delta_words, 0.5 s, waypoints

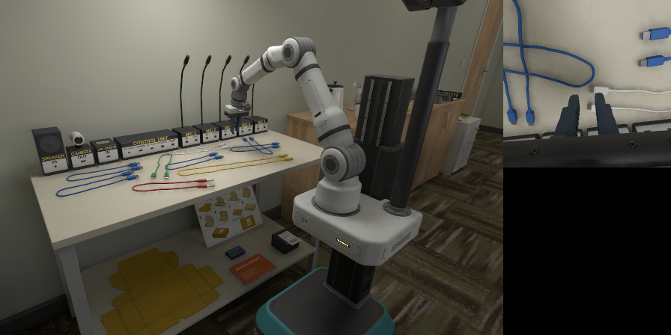R -69 390 1408, -11 98 14, -80 0 -59, 19. Base. Camera 1301, 1 38 92, 100 -3 0

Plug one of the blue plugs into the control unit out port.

R left 13 down 59 near 4 ccw 1 B500500500
